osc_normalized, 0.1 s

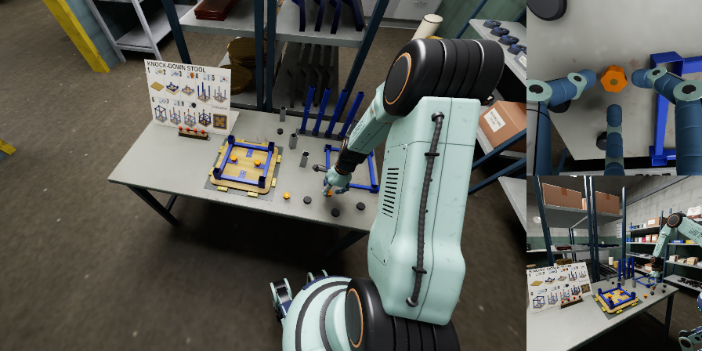R 379 -170 54, -1 1 -100, 48 -87 -1, 42, tips 0 -29 147, 25 14 146, -25 14 146. Base. Camera 42 195 783, 54 -12 -84, -21 -98 0

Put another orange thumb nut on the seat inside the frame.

[-0.003, 0.001, -0.028, -0.001, -0.002, -0.099, 0.41, 0.000, 0.000, 0.000, 0.000, 0.000, 0.000, 0.000, 0.000, 0.000, 0.000, 0.000, 0.000]
